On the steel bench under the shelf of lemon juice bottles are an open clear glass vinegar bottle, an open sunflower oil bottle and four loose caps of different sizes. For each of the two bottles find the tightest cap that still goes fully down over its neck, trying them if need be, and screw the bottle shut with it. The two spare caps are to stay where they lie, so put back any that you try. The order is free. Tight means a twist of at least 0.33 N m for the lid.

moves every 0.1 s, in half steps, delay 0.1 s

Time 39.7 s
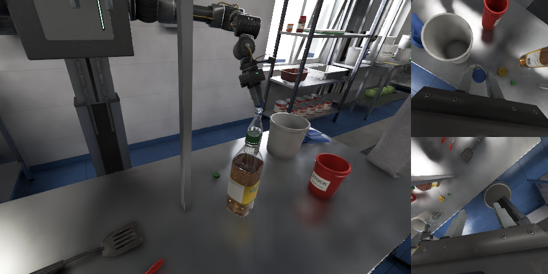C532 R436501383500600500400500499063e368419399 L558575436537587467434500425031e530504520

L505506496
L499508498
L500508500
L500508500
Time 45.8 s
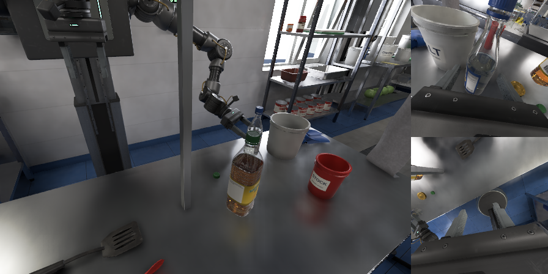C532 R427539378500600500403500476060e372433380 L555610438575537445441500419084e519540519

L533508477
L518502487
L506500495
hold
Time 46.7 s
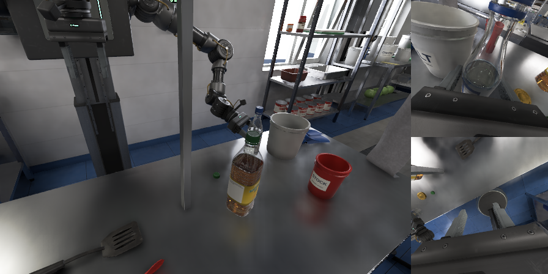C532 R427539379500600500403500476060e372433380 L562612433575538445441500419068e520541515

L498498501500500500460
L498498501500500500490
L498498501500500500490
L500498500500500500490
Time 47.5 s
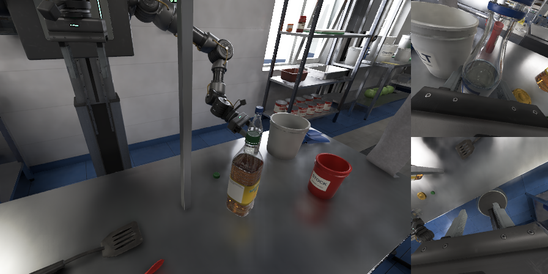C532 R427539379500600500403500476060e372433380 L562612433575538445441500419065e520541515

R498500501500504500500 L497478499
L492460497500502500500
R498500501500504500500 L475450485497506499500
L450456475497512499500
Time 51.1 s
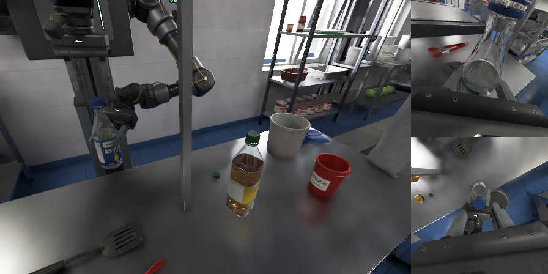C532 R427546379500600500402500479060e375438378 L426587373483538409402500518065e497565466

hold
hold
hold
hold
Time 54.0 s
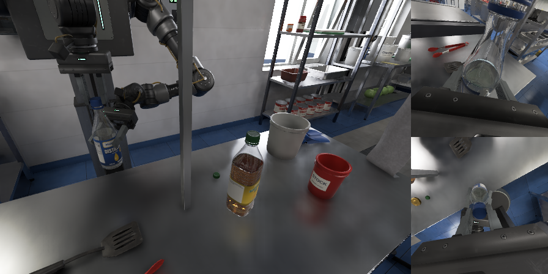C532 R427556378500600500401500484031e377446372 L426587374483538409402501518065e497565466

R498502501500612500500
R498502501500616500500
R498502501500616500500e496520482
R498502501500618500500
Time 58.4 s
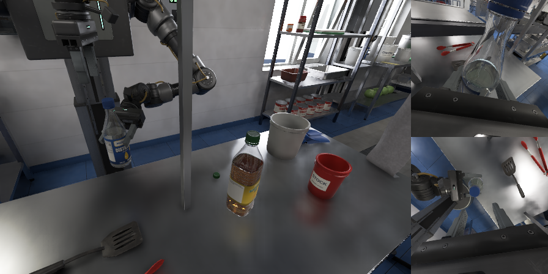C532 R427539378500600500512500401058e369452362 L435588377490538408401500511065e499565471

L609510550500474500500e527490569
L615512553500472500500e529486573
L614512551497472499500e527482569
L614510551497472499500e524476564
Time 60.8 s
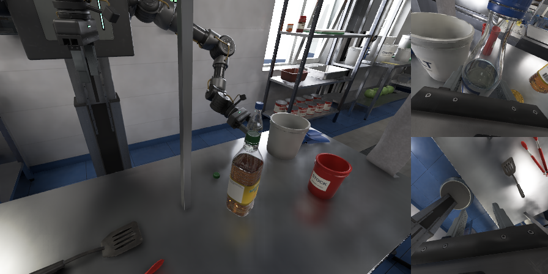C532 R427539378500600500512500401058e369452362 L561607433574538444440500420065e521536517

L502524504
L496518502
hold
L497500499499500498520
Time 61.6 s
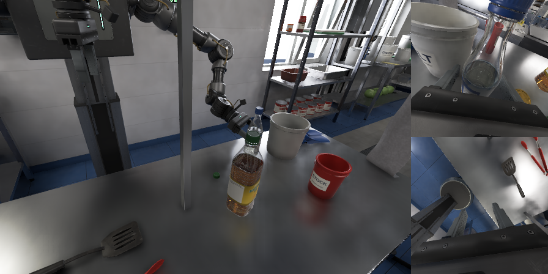C532 R427539378500600500512500401058e369452362 L562612433575537445441500419085e520540515

hold
hold
hold
L480494514
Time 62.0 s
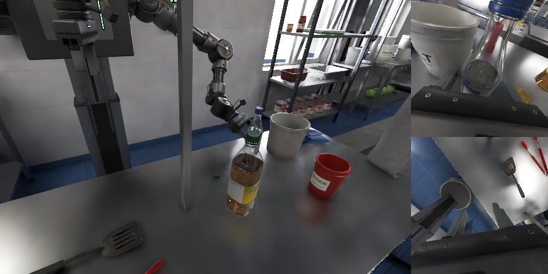C532 R427539378500600500512500401058e369452362 L561612433575537445441500419085e520540515

L458488529
L446484540
L442480541500504500500
L436474542500512500500
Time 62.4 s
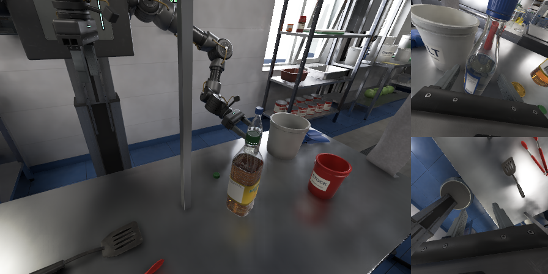C532 R427539378500600500512500401058e369452362 L554609439574537445441500420085e519540518

L433466541500518500500
L433458541500526500500
L438456537499530498500
L451464528499526498500
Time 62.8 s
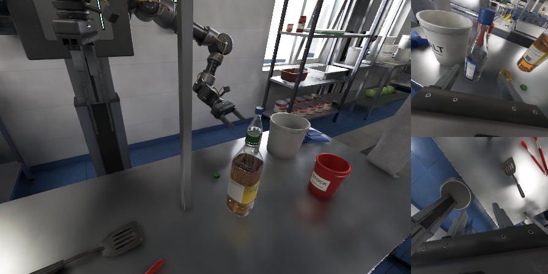C532 R427539378500600500512500401058e369452362 L540602448566538435430500429085e519534527

L466476517499518498500
L484488508500510500500
hold
L500500500500502500500
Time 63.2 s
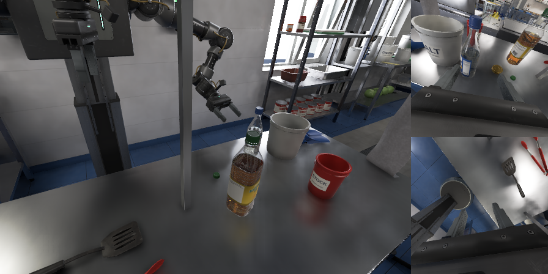C532 R427539378500600500512500401058e369452362 L534598451558538428422500437085e520527531

hold
hold
hold
hold
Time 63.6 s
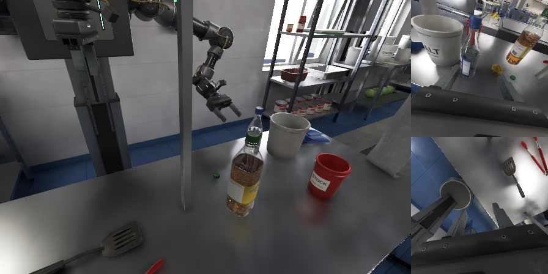C532 R427539378500600500512500401058e369452362 L534598451558538428422500438085e520527532

hold
hold
hold
hold
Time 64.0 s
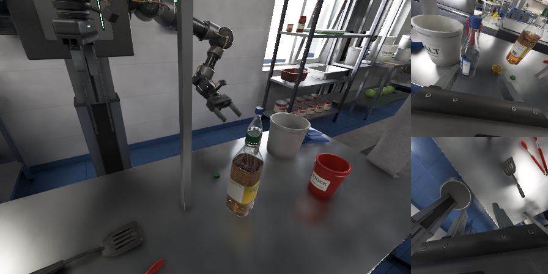C532 R427539378500600500512500401058e369452362 L535598451558538428422500438085e520527532

done
